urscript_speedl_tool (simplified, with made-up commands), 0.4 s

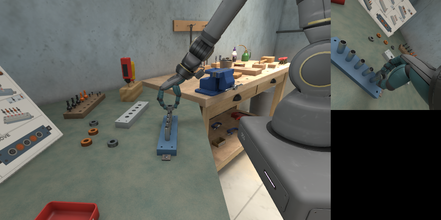R 6 222 558, 0 100 0, -100 0 9, 25, tips 13 19 104, 20 56 106, 6 57 105. Base. Camera 1167, -2 39 92, 100 4 0

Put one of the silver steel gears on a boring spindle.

speedl(in_tool([-0.001, 0.003, 0.015, 0.00, 0.00, 0.00]), a=5)
rq_move(224)
set_thumb([0.000, 0.000, 0.000])
set_index([0.000, 0.000, 0.000])
set_middle([0.000, 0.000, 0.000])
set_base([0.000, 0.000, 0.000])
